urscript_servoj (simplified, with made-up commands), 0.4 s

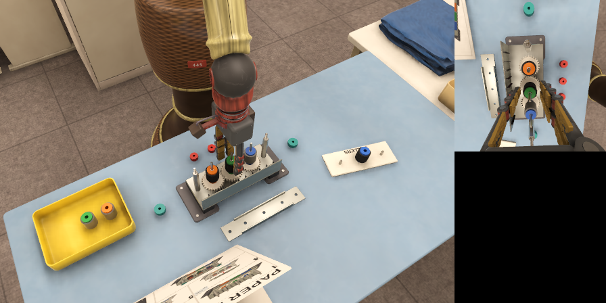R joints -6 26 34 83 0 37 -108, 628 59 88, 0 0 -100, -92 -40 0, 46. Torso joints 262. Base. Camera 1100 -4 817, -56 6 -82, 12 99 0
servoj([-0.0986, 0.4514, 0.5868, 1.4506, -0.0057, 0.6501, -1.8800])
rq_move(166)
set_torso([0.262])
set_base([0.000, 0.000, 0.0000])

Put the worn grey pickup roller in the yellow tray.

servoj([-0.1443, 0.4280, 0.5930, 1.4737, -0.0065, 0.6442, -1.8337])
